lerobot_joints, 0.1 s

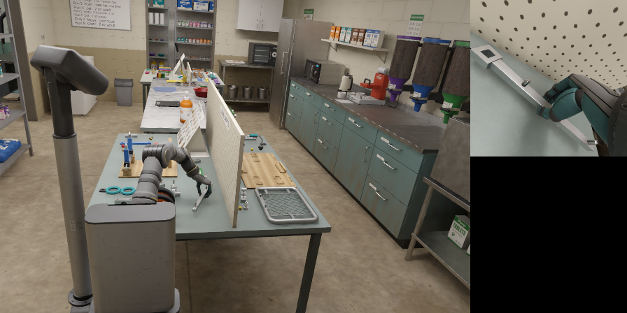R joints 11 47 -11 71 -31 68 108, 511 -256 37, 0 0 -100, -39 -92 0, 11, tips 12 25 104, 17 48 106, 4 50 105. Torso joints 523. Base. Camera -891 -83 831, 90 -20 -38, -18 -98 8
{"j1.pos": 10.9, "j2.pos": 47.0, "j3.pos": -11.0, "j4.pos": 71.2, "j5.pos": -31.3, "j6.pos": 68.5, "j7.pos": 107.6, "grip.pos": 14, "thumb_x.pos": 12.4, "thumb_y.pos": 25.1, "thumb_z.pos": 104.5, "index_x.pos": 17.3, "index_y.pos": 48.4, "index_z.pos": 105.7, "middle_x.pos": 3.6, "middle_y.pos": 49.6, "middle_z.pos": 105.1, "t1.pos": 523.1, "forward.pos": 0.0, "left.pos": 0.0, "turn_left.pos": 0.0}

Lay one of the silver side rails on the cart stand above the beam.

{"j1.pos": 11.4, "j2.pos": 42.3, "j3.pos": -10.5, "j4.pos": 67.6, "j5.pos": -31.0, "j6.pos": 75.4, "j7.pos": 102.9, "grip.pos": 0, "thumb_x.pos": 14.5, "thumb_y.pos": 39.5, "thumb_z.pos": 100.0, "index_x.pos": 17.2, "index_y.pos": 38.8, "index_z.pos": 102.4, "middle_x.pos": 4.1, "middle_y.pos": 46.2, "middle_z.pos": 104.0, "t1.pos": 523.1, "forward.pos": 0.0, "left.pos": -0.2, "turn_left.pos": 0.0}
